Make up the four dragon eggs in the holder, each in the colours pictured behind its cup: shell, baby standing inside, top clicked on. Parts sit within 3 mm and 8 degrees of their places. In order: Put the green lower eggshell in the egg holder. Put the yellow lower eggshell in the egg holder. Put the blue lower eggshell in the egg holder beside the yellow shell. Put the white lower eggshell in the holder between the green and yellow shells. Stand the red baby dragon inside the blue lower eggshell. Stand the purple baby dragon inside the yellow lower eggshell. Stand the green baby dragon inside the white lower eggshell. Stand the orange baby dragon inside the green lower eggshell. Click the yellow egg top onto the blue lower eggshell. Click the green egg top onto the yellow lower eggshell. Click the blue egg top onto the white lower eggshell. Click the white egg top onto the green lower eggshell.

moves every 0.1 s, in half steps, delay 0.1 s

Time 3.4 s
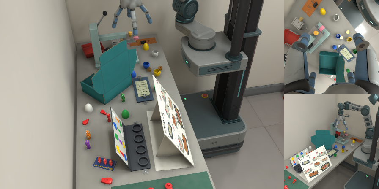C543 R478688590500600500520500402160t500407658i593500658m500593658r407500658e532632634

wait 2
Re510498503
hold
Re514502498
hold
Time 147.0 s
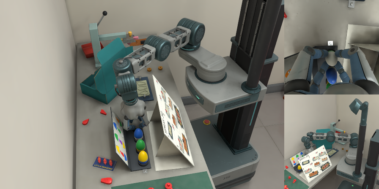C543 R482749474508599513582500442031t500473655i526500655m500524655r476500654e507685525

R502530502
hold
hold
hold
hold
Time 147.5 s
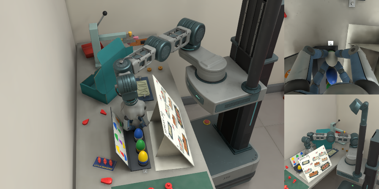C543 R482749474508599512582501442031t500473655i526500654m500524654r476500654e507685525

hold
R502518502
R502510502t500504499i491500498m500493498r507500498
R500506502t500501499i497500499m500498499r503500499
R500502502t500499500i501500500m500501500r499500500
Rt500497500i503500500m500503500r497500500
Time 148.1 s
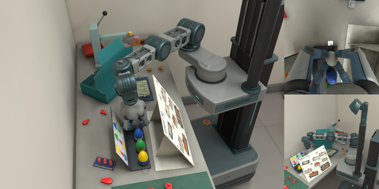C543 R482749474509599513582500442033t500473655i527500655m500525655r475500654e507684525

Rm500502500r498500500
R500500500
R500492500
R500472500i499500500
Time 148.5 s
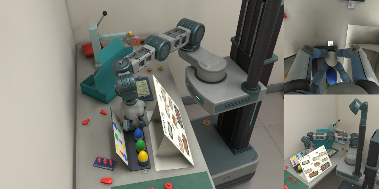C543 R482749474509599513582500442038t500470655i529500655m500527655r473500654e507683525

R500450504t500497501i503500501m500505501r496500501
R498426516496500502500t500496502i504500502m500507502r494500502
R496414532493500505500t500490502i510500502m500512502r488500502
R495408544489500509500t500488502i513500502m500513502r486500502
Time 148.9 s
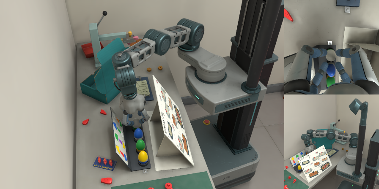C543 R482737476508599511582500442045t500467656i532500656m500532656r469500655e509671529

R494414548487500508500m500511501
R495428544487500508500r493500501
R496448534489500507500t500498500
R498472516494500503500i502500500
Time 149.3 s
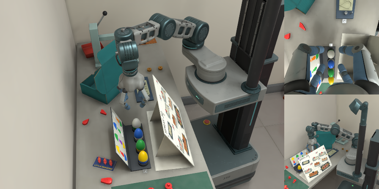C543 R481720485501600502582501442068t500456658i543500657m500543657r457500657e515663539

hold
hold
hold
R500500502
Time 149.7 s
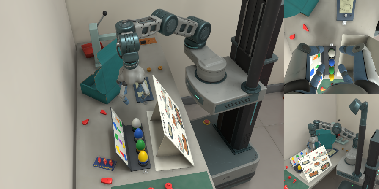C543 R481718486500600500582500442069t500456658i545500657m500544657r456500657e515662540

hold
hold
hold
hold
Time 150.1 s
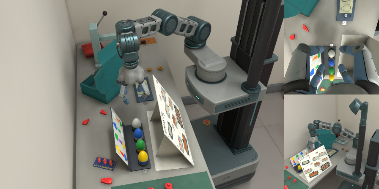C543 R480718486500600500582500442069t500456658i545500657m500544657r456500657e515661540

hold
hold
hold
hold
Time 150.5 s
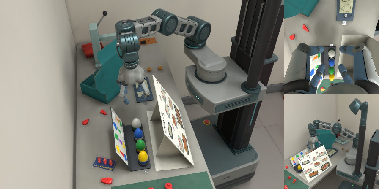C543 R480718486500600500582500442069t500456658i545500657m500544657r456500657e515661540

done
